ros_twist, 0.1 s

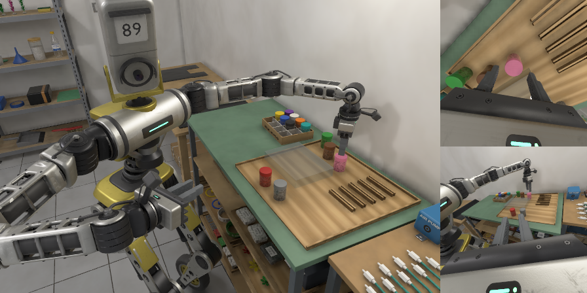R 370 -134 268, 0 98 -17, 100 0 0, 21. L 512 499 103, 0 0 -100, 19 -98 0, 61. Base. Camera 777 -518 705, -55 66 -51, 79 62 -5

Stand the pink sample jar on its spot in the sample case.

right_twist: {linear: {x: 0.000, y: 0.000, z: 0.000}, angular: {x: 0.00, y: 0.00, z: 0.00}}
right_gripper: {position: 0.021}
left_twist: {linear: {x: -0.002, y: -0.004, z: -0.055}, angular: {x: 0.00, y: 0.00, z: 0.00}}
left_gripper: {position: 0.061}
cmd_vel: {linear: {x: 0.000, y: 0.000}, angular: {z: 0.00}}
